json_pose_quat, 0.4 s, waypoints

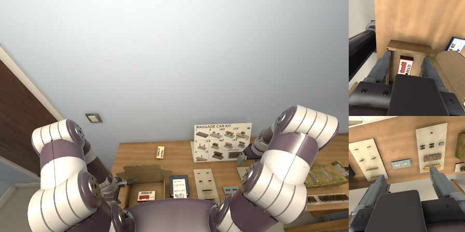R 323 -432 256, 0 0 -100, 0 -100 0, 94. L 233 282 147, 2 -1 -100, 100 -1 2, 68. Base. Camera 24 -5 917, 72 -4 -69, -6 -100 0
{"right": {"position": [0.323, -0.432, 0.256], "rotation": [0.001, -1.000, 0.000, 0.001], "gripper": 0.094}, "left": {"position": [0.233, 0.282, 0.147], "rotation": [0.010, 0.712, 0.702, 0.003], "gripper": 0.068}, "base": [0.000, 0.000, 0.000]}

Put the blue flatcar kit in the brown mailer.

{"right": {"position": [0.323, -0.433, 0.256], "rotation": [0.000, -1.000, 0.000, 0.000]}, "left": {"position": [0.241, 0.326, 0.164], "rotation": [0.003, 0.712, 0.702, 0.004]}}
